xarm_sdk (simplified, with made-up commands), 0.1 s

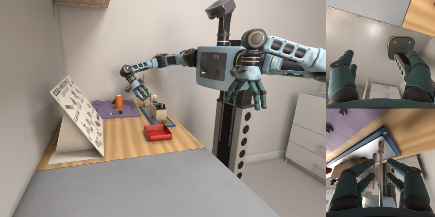R 338 -375 81, -44 46 -77, -72 -69 -1, 26, tips 18 -21 131, 19 21 131, -19 21 131, -19 -21 131. L 285 360 219, 0 0 -100, 0 -100 0, 112, tips 19 66 131, 19 -66 131, -19 -66 131, -19 66 131. Base. Camera 920 826 406, -49 -82 -29, -86 51 2
right.set_servo_cartesian([338.1, -375.4, 80.9, -179.6, 39.6, -46.1])
right.set_gripper_position(198)
right.move_thumb(18.4, -21.1, 131.1)
right.move_index(18.6, 21.1, 131.3)
right.move_middle(-18.6, 20.9, 131.3)
right.move_ring(-18.6, -20.9, 131.3)
left.set_servo_cartesian([285.5, 359.6, 219.4, -180.0, 0.1, 0.1])
left.set_gripper_position(850)
left.move_thumb(18.6, 66.1, 131.0)
left.move_index(18.6, -66.1, 131.0)
left.move_middle(-18.6, -66.1, 131.0)
left.move_ring(-18.6, 66.1, 131.0)
base.move(0.0, 0.0, 0.0)

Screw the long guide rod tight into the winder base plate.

right.set_servo_cartesian([337.6, -376.3, 50.3, -179.6, 39.1, -46.3])
right.move_thumb(18.8, -21.7, 131.1)
right.move_index(18.6, 21.9, 130.8)
right.move_middle(-18.6, 20.1, 131.2)
right.move_ring(-18.6, -20.1, 131.2)
left.set_servo_cartesian([285.3, 359.6, 219.5, -180.0, 0.1, 0.0])
base.move(-0.1, -0.1, 0.0)
